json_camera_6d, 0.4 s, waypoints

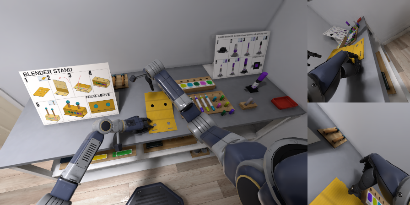R -27 -125 770, 10 48 87, -34 -80 48, 65, tips 15 -8 124, 15 101 125, 6 44 74, -10 40 66, -21 39 60. L -67 159 712, 22 47 86, -89 46 -3, 0, tips 27 -76 98, 22 -109 123, 5 -40 64, -13 -113 120, -21 -38 54. Base. Head -11 51. Camera 648, 0 -63 -78
{"right": {"position": [-0.027, -0.125, 0.770], "rotation": [-0.933, 0.348, -0.085, -0.344, -0.804, 0.485], "gripper": 0.065, "thumb": [0.015, -0.008, 0.124], "index": [0.015, 0.101, 0.125], "middle": [0.006, 0.044, 0.074], "ring": [-0.010, 0.040, 0.066], "little": [-0.021, 0.039, 0.060]}, "left": {"position": [-0.067, 0.159, 0.712], "rotation": [0.404, 0.755, -0.516, -0.889, 0.457, -0.028], "gripper": 0.000, "thumb": [0.027, -0.076, 0.098], "index": [0.022, -0.109, 0.123], "middle": [0.005, -0.040, 0.064], "ring": [-0.013, -0.113, 0.120], "little": [-0.021, -0.038, 0.054]}, "base": [0.000, 0.000, 0.000], "head": [-0.186, 0.889]}

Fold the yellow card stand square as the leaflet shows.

{"right": {"position": [-0.053, -0.130, 0.820], "rotation": [-0.991, 0.104, -0.081, -0.132, -0.774, 0.619], "gripper": 0.065, "thumb": [0.015, -0.007, 0.124], "index": [0.015, 0.102, 0.125], "middle": [0.006, 0.043, 0.074], "ring": [-0.010, 0.040, 0.065], "little": [-0.021, 0.039, 0.060]}, "left": {"position": [-0.069, 0.166, 0.720], "rotation": [0.402, 0.755, -0.518, -0.898, 0.435, -0.063], "gripper": 0.000, "thumb": [0.027, -0.076, 0.098], "index": [0.021, -0.095, 0.128], "middle": [0.005, -0.040, 0.064], "ring": [-0.014, -0.113, 0.120], "little": [-0.021, -0.038, 0.054]}, "base": [-0.001, 0.000, 0.001], "head": [-0.188, 0.889]}
